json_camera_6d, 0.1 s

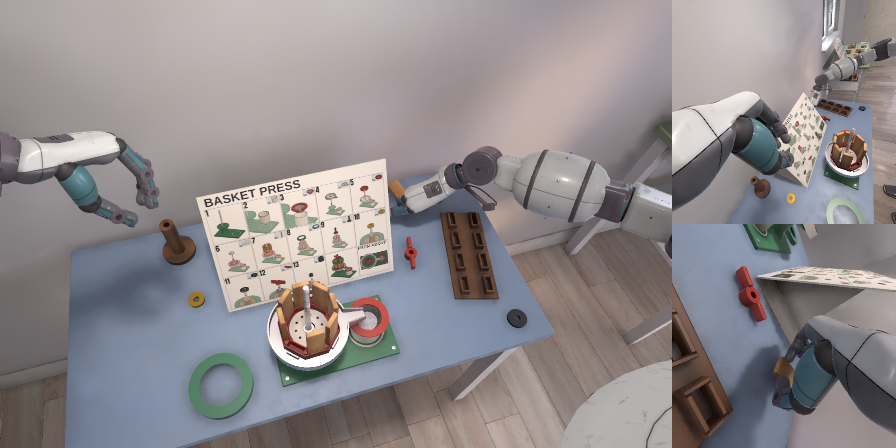R 196 -52 1234, -23 12 97, -91 34 -26, 15, tips 24 33 134, 26 81 135, 9 55 79. L -302 -26 677, 31 62 72, -52 75 -42, 16, tips 22 -40 153, 30 -76 155, 6 -76 154. Base. Camera 1018, 3 -56 -83
{"right": {"position": [0.196, -0.052, 1.234], "rotation": [0.354, 0.935, -0.027, -0.906, 0.336, -0.258], "gripper": 0.015, "thumb": [0.024, 0.033, 0.134], "index": [0.026, 0.081, 0.135], "middle": [0.009, 0.055, 0.079]}, "left": {"position": [-0.302, -0.026, 0.677], "rotation": [0.797, 0.243, -0.552, -0.518, 0.745, -0.420], "gripper": 0.016, "thumb": [0.022, -0.040, 0.153], "index": [0.030, -0.076, 0.155], "middle": [0.006, -0.076, 0.154]}, "base": [0.000, 0.000, 0.000]}

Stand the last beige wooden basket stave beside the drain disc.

{"right": {"position": [0.205, -0.056, 1.210], "rotation": [0.325, 0.933, -0.158, -0.931, 0.285, -0.229], "gripper": 0.000, "thumb": [0.024, 0.036, 0.132], "index": [0.027, 0.078, 0.134], "middle": [0.009, 0.056, 0.079]}, "left": {"position": [-0.302, -0.026, 0.678], "rotation": [0.797, 0.243, -0.552, -0.518, 0.745, -0.420], "gripper": 0.017, "thumb": [0.022, -0.040, 0.153], "index": [0.030, -0.077, 0.155], "middle": [0.006, -0.077, 0.154]}, "base": [0.000, 0.000, 0.000]}
